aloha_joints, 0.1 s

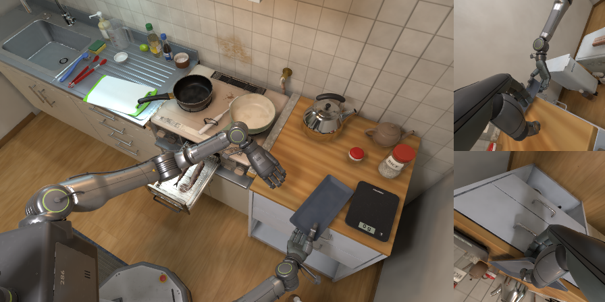R joints 55 -5 29 55 -30 121, 926 69 167, 72 67 18, 13 12 -98, 28, tips 18 33 148, 25 78 149, 5 79 149, -15 80 145, -33 83 130. L joints 46 29 71 69 -81 -72, 809 282 266, 38 -13 -92, -20 95 -22, 44, tips 18 -25 148, 25 -86 149, 5 -87 149, -15 -87 145, -33 -90 130. Torso joints 672. Camera 558 -177 1331, 9 52 -85, 96 -27 -6
[0.801, 0.509, 1.232, 1.202, -1.412, -1.252, 0.38, 0.018, -0.025, 0.148, 0.025, -0.086, 0.149, 0.005, -0.087, 0.149, -0.015, -0.087, 0.145, -0.033, -0.090, 0.130, 0.966, -0.082, 0.511, 0.958, -0.521, 2.112, 0.25, 0.018, 0.033, 0.148, 0.025, 0.078, 0.149, 0.005, 0.079, 0.149, -0.015, 0.080, 0.145, -0.033, 0.083, 0.130, 0.672]

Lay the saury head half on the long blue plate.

[0.700, 0.627, 1.321, 1.392, -1.444, -1.216, 0.38, 0.018, -0.025, 0.148, 0.025, -0.086, 0.149, 0.005, -0.087, 0.149, -0.015, -0.087, 0.145, -0.033, -0.089, 0.130, 0.988, -0.080, 0.470, 0.981, -0.511, 2.093, 0.16, 0.018, 0.038, 0.148, 0.025, 0.072, 0.149, 0.005, 0.074, 0.149, -0.015, 0.075, 0.145, -0.033, 0.078, 0.130, 0.672]
